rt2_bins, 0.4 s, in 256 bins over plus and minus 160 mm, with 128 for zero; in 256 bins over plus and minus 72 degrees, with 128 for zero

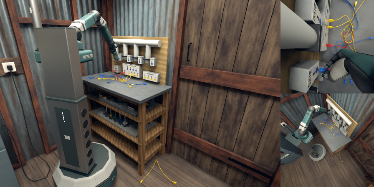R 787 3 1065, 85 27 -44, -33 -36 -87, 1, tips 15 35 124, 16 58 125, 7 45 63. Base. Camera -915 -795 1325, 90 26 -35, 29 -96 1

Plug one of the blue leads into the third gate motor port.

0 131 127 128 128 128 128 255 128 128 128 128 128 128 128 128 128 128 128 128
